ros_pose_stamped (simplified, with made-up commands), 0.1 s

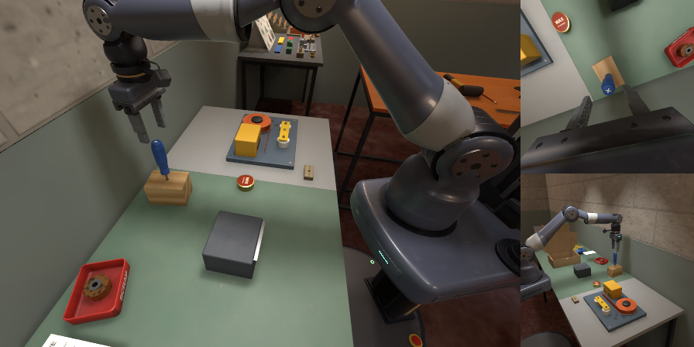R 644 -233 229, -1 1 -100, 41 91 0, 60. Base. Camera 485 276 534, -15 -72 -68, -98 17 3
pose: {position: {x: 0.6444, y: -0.2327, z: 0.2288}, orientation: {x: -0.209, y: -0.978, z: -0.004, w: 0.007}}
gripper: {position: 0.0604}
base: {forward: 0.0000, left: 0.0000, turn_left: 0.000}

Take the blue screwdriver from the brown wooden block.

pose: {position: {x: 0.6499, y: -0.2299, z: 0.2292}, orientation: {x: -0.190, y: -0.982, z: -0.004, w: 0.002}}
